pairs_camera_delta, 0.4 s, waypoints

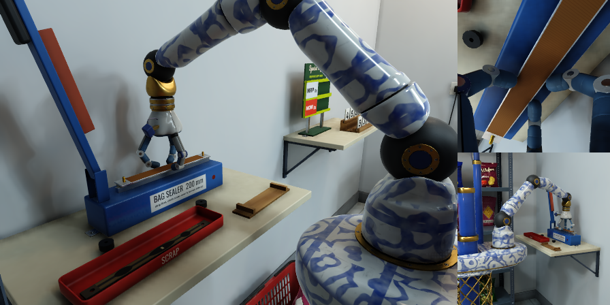R -160 38 777, 1 96 27, -76 -17 62, 36, tips 0 -30 133, 20 13 132, -20 13 132. Base. Camera 1194, -1 -96 -29

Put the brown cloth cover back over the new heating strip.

position x=+0 y=+0 z=+0 grip=+13 thumb thumb_x=+0 thumb_y=-3 thumb_z=+2 index index_x=+9 index_y=+4 index_z=+3 middle middle_x=-9 middle_y=+4 middle_z=+3 | base forward=+0 left=+0 turn_left=+0.0
